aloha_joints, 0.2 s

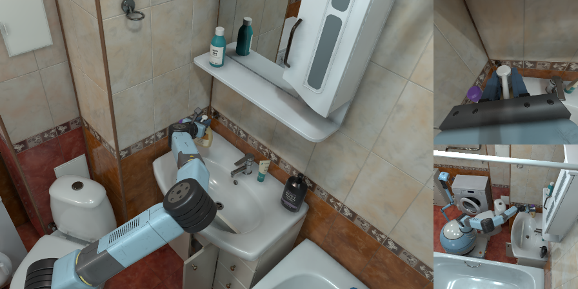R joints 32 55 74 103 -142 38 -81, 976 227 745, 89 30 -33, 32 -95 0, 27. Camera 106 -637 1780, 54 48 -69, 72 -68 9
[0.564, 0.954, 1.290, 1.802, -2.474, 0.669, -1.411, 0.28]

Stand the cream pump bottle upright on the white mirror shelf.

[0.596, 0.845, 1.322, 1.826, -2.348, 0.687, -1.421, 0.01]
